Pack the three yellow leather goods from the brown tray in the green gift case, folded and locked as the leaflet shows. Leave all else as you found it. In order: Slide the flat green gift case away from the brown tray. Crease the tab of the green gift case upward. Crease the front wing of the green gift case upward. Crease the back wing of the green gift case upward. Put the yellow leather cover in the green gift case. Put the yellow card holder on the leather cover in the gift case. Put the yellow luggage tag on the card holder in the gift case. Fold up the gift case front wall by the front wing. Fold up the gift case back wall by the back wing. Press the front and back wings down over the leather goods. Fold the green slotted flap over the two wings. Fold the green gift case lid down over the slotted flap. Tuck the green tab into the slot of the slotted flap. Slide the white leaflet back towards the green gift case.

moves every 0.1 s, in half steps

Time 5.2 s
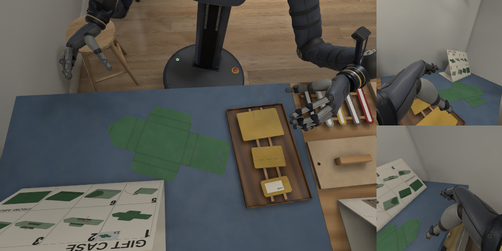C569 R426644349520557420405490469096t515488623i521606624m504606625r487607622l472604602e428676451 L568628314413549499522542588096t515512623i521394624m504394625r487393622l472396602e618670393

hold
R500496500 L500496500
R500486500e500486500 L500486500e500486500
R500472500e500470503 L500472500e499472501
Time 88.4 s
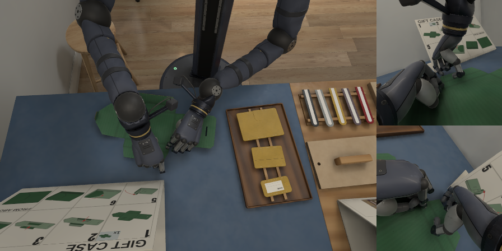C569 R477674291495599512536513408027t516517606i516576607m507543574r490540566l478539560e434622378 L486673297445573461510553584000t521456580i518455623m506457574r490460566l478461560e580650385

R505498507
R506500508 Li499497501
R505500510i501492498 Li499497501
R505500510 Li499496501
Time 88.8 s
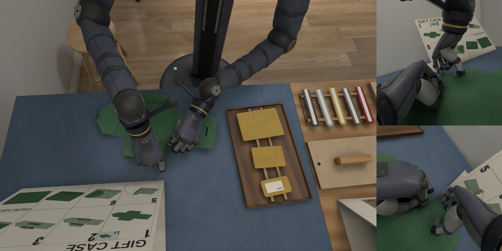C569 R477673292495599513536513408026t516517606i517574607m507543574r490540566l478539560e433622379 L486673298444573461510553584000t521456580i517454624m506457574r490460566l478461560e581650385

R506498511
R500494503i500502501 Li499496501
R499496501i499507502 Li499495501
R499496501i499507502
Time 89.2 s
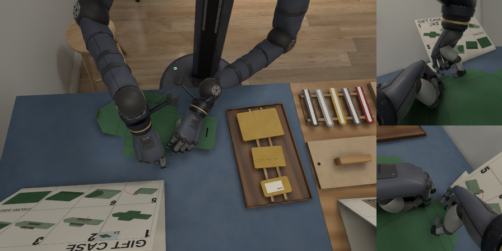C569 R477672294495599513537514408026t516517606i517573607m507543574r490540566l478539560e432623380 L486673298444573461510553584000t521456580i517453624m506457574r490460566l478461560e580650385

R500494503
R500492506
R499492507 Li498494501
hold
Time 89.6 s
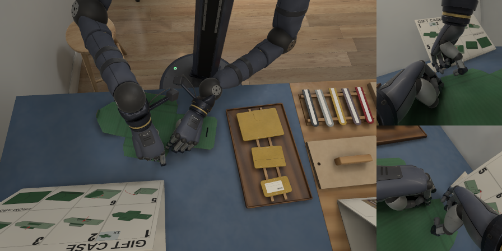C569 R477670296495599513537514408027t516517606i516576608m507543574r490540566l478539560e431623380 L486673298444573461510553584000t521456580i517453624m506457574r490460566l478461560e580650385

R500500497 Li498493502
hold
R500502497 Li498492502
hold
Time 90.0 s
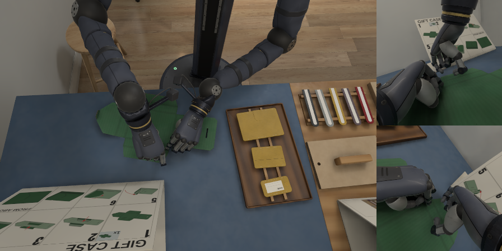C569 R477670296495599513537514408027t516517606i516576608m507543574r490540566l478539560e431623380 L486673298445573461510553584000t521456580i517450625m506457574r490460566l478461560e580650385

R500502500 Li499495501
R500498508
R499494516 Li498494501
R501494520
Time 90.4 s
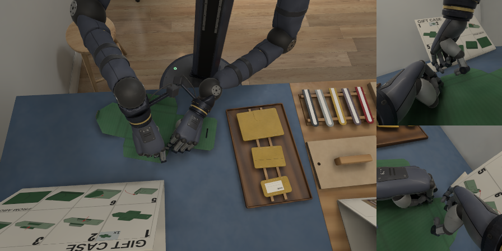C569 R478669298495599513537513408027t516517606i516576608m507543574r490540566l478539560e430623382 L486673298444573461510553584000t521456580i517450625m506457574r490460566l478461560e580650385

R501498523
R500504521
R501508517
R500506508
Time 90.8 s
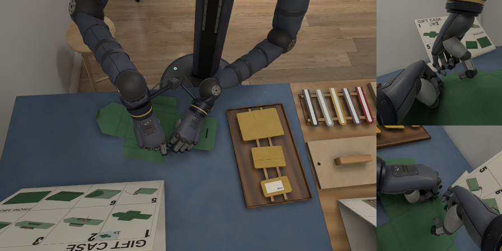C569 R478669303495599513537514408027t516517606i516576608m507543574r490540566l478539560e427625385 L486673298445573461510553584000t521456580i517450625m506457574r490460566l478461560e580650385

Li498493501
R498492493
R498480490
R499476489
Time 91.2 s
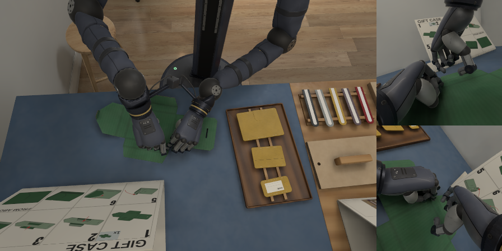C569 R478666302495599513537514408027t516517606i516576608m507543574r490540566l478539560e427624384 L486673298445573461510553584000t521456580i517450625m506457574r490460566l478461560e580650385

R499478489
R500486492
hold
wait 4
R498504496 Li498493501
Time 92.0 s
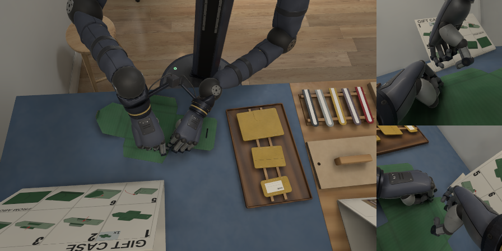C569 R478663301495599513537514408027t516517606i516576608m507543574r490540566l478539560e427623383 L486673298445573461510553584000t521456580i517450625m506457574r490460566l478461560e580650385

hold
R500502494
hold
hold
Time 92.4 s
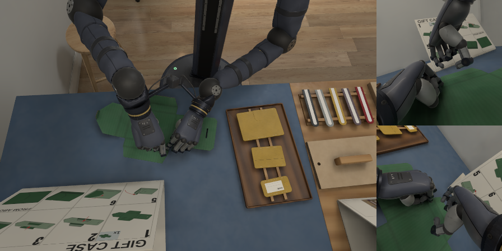C569 R478663301495599513537514408027t516517606i516576608m507543574r490540566l478539560e427623383 L486673298445573461510553584000t521456580i517450625m506457574r490460566l478461560e580650385

R496510466500508500500
R496518436500516500500
R497528441500516500500
R498538460499512501500
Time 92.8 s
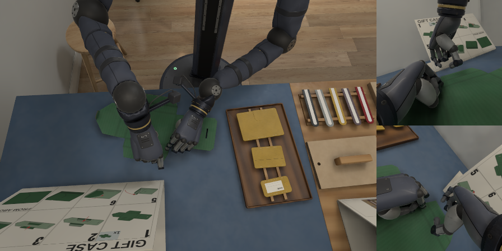C569 R477667292496599513529514405027t516517606i516576608m507543574r490540566l478539560e433621378 L486673298444573461510553584000t521456580i517449625m506457574r490460566l478461560e580650385

R498540482
R498536496
R500530500
R500524500
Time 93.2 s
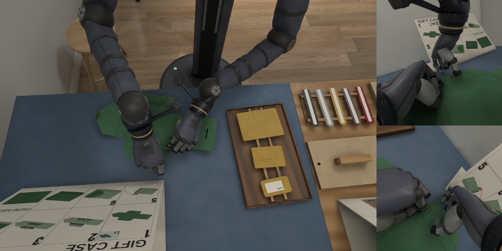C569 R477674290496599513526514404027t516517606i516576608m507543574r490540566l478539560e436623378 L486673298445573461510553584000t521456580i517449625m506457574r490460566l478461560e580650385

R500514500
R499506504
R500504508i500501500 Li499495501
R502504507
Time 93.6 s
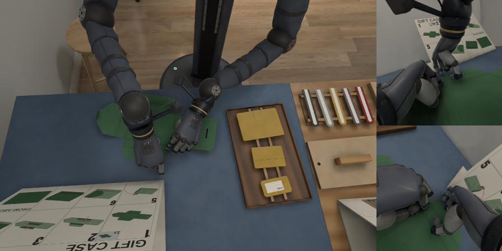C569 R477675291496599512526513404028t516517606i516578608m507543574r490540566l478539560e436624379 L486673298445573461510553584000t521456580i517449625m506457574r490460566l478461560e580650385

R502504507i500499500
R503504508
R502506507i500496500
Ri501494500
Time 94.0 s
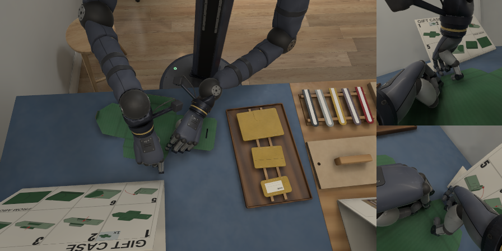C569 R477675292496599512526513404030t516517606i515581608m507543574r490540566l478539560e435624380 L486673298445573461510553584000t521456580i517450625m506457574r490460566l478461560e580650385

hold
Ri501492499
hold
R502506504i501491499
R503506506i501490498
R503504506i502489498
hold
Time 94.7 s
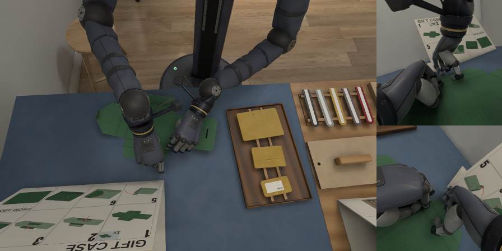C569 R477675292496599512526513404030t516517606i515580608m507543574r490540566l478539560e435624380 L486673298444573461510553584000t521456580i517450625m506457574r490460566l478461560e580650385

Ri502488497
Ri502488497
Ri502488497
R506504505
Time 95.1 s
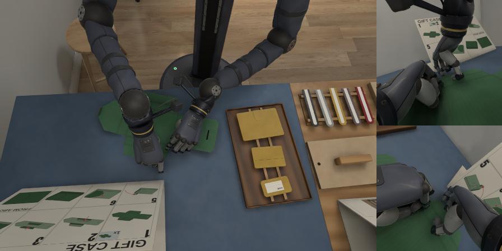C569 R477675292496599512525513404029t516517606i516578608m507543574r490540566l478539560e435624380 L486673298445573461510553584000t521456580i517451625m506457574r490460566l478461560e580650385

Ri502488496
hold
R506502505 Li498492501
R506500505
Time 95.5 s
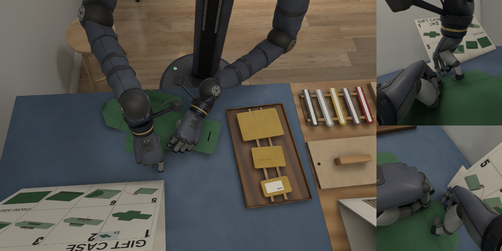C569 R477675292496599513525513404027t516517606i516574607m507543574r490540566l478539560e435624380 L486673298445573461510553584000t521456580i517450625m506457574r490460566l478461560e580650385

R507496507501498499500
R506496508
R506496508i501493497
R503494506i500502501
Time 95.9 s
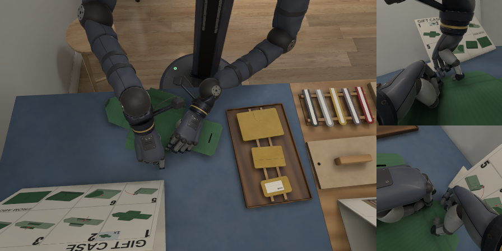C569 R478674294496599513526513404023t516517606i518567605m507543574r490540566l478539560e434625380 L486673298445573461510553584000t521456580i516448626m506457574r490460566l478461560e580650385

R500494503i499508503
R500494503i499508503
R500494503i499505501 Li499496501
R502492504
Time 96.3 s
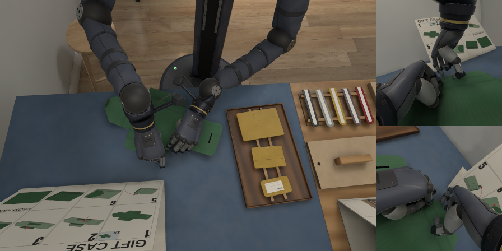C569 R478672295496599513526513404027t516517606i517575608m507543574r490540566l478539560e433625381 L486673298445573461510553584000t521456580i517448626m506457574r490460566l478461560e580650385

R500492506 Li499497500
R499492507 Li499498500
R499494504 Li499499500
Li499498500
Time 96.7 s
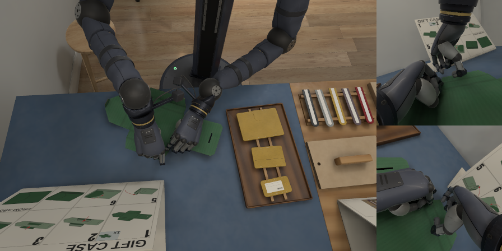C569 R478670297496599513526513404027t516517606i516576607m507543574r490540566l478539560e432625382 L486673298445573461510553584000t521456580i517449625m506457574r490460566l478461560e580650385

hold
hold
R498494485504504501500 L501498499
R494488471510510501500 L501482501501502499500
R491490459514514502500 L505466524500514500500
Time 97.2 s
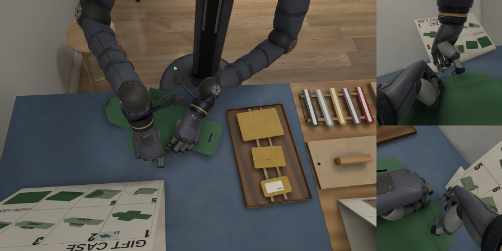C569 R477669294497599517523517404027t516517606i516576607m507543574r490540566l478539560e434623379 L486672298445574461510552585000t521456580i517450625m506457574r490460566l478461560e582650384

R489496455516514504500 L510458555500526500500i500501500e578478471
R489498452516516504500 L513460574500530500500i500502500e588470472
R489498455516516504500 L514468580500532500500e581470479
R493500472 L514480580501524501500e564480501
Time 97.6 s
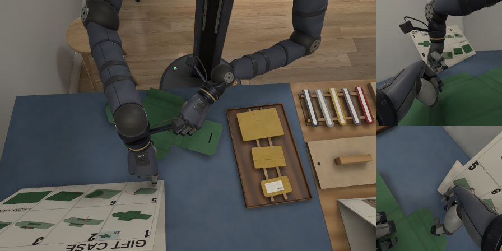C569 R475668284497595530511530405027t516517606i516576607m507543574r490540566l478539560e444614367 L489663312438574473528553580000t521456580i517453624m506457574r490460566l478461560e599645379

R497500492501502501500 L515492579503514500500e546490526
L516498580500508500500e533500547
L516502577
L519504574
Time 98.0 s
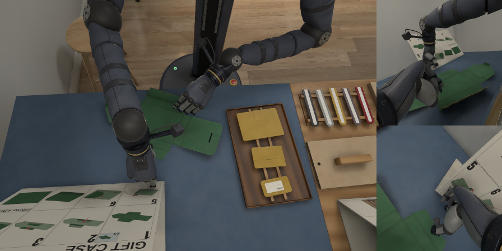C569 R475668283497595530510531405027t516517606i516576607m507543574r490540566l478539560e446613366 L493662330437574477533552578000t521456580i517453624m506457574r490460566l478461560e607644388

L516504569
L510502542
L502500513
hold
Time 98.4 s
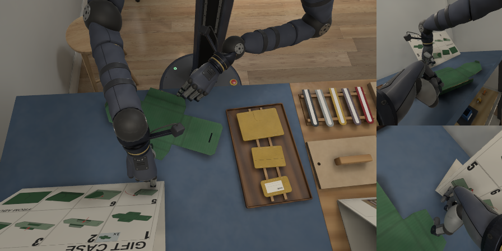C569 R475668283497595530510530405027t516517606i516576607m507543574r490540566l478539560e446613366 L495663339436574477533552578000t521456580i517453624m506457574r490460566l478461560e609645398

L499502499
hold
hold
R501498501
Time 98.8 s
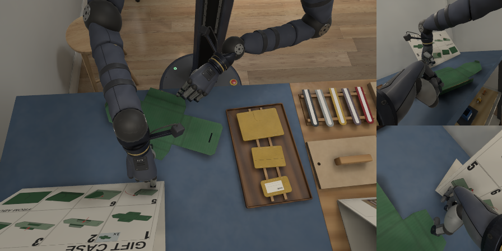C569 R475668283497595530510530405027t516517606i516576607m507543574r490540566l478539560e446613366 L495663339436574478533552578000t521456580i517453624m506457574r490460566l478461560e609645398

R502496504 L499502501
hold
hold
hold
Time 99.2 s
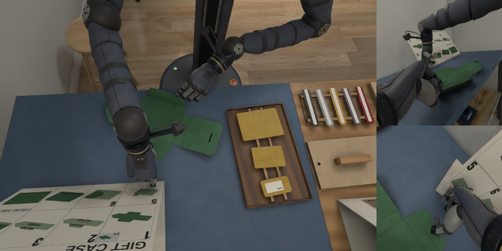C569 R475668284497595530510531405027t516517606i516576607m507543574r490540566l478539560e445613367 L495663340436574478533552578000t521456580i517453624m506457574r490460566l478461560e609645398

Rt504502501i500503502m500500501
Rt526515504i500519507m499499515r500500505l501500501
Rt546535497i503544504m497528545r498509535l500500514
Rt548554483i505553494m497581544r494552554l492523540
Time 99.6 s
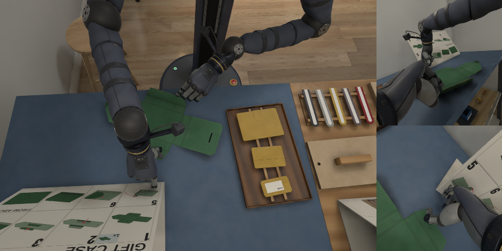C569 R475668284497595530510531405027t552538609i517607615m505553607r490541588l479538568e445613367 L495663340436574478533552579000t521456580i517453624m506457574r490460566l478461560e609645398

Rt526563469i509546484m499602515r492596531l482564537
Rt497555469i506524487m501578487r494595496l478580509
Rt485535480i506510492m501539480l487561486
Rt491513492i502498501m500506495l497521488
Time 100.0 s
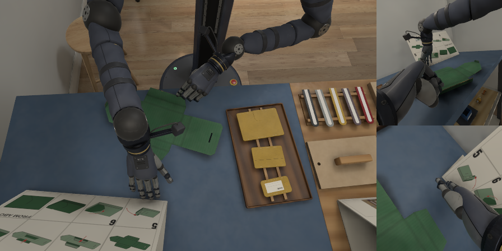C569 R475668284497595530510531405028t561601575i525641600m504647608r482642601l458618589e445613367 L495663339436574478533552579000t521456580i517453624m506457574r490460566l478461560e609645398

Rt495495505i495477518m499485509r500496503l501505496
Rt493478513i491446528m499429514r502451521l503480512
Rt481465513i492421521m501404480r506409502l511441509
Rt470456502i498429506m502420459r507410463l517423481
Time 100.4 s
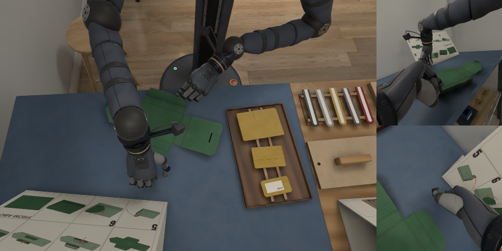C569 R475668284497595530510530405000t547576589i516576629m505560610r487571615l466578603e445613367 L495663340436574478533552578000t521456580i517453624m506457574r490460566l478461560e609645398

Rt472465494i501458497m502465454r505447451l514444460
Rt480476493i501485497r502485467l509478462
Rt492490497
Rt496497497i500495499m500499498r500500494l501500495
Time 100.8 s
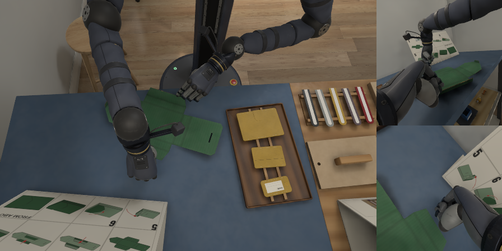C569 R475668284497595530510530405000t523546582i517550625m506544575r490539571l477538561e445613367 L495663340436574478533552578000t521456580i517453624m506457574r490460566l478461560e609645398

R501504501t498498498i500498499 L500504500
R500510503 L500512503
R502514504 L502514504
R502516504i500498500 L502510504
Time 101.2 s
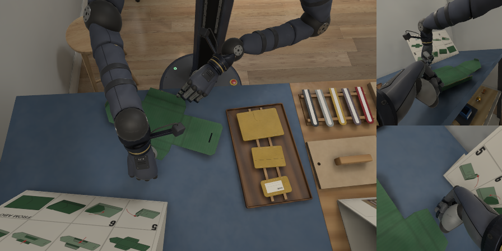C569 R475670284497595530510530405000t522544580i517548624m506543575r490540567l478539560e445614367 L495665340437574478533552579000t521456580i517453624m506457574r490460566l478461560e609645399

R502512504 L502506504
Ri500498500 L502506504
Ri500501500 L500506506
L500506506
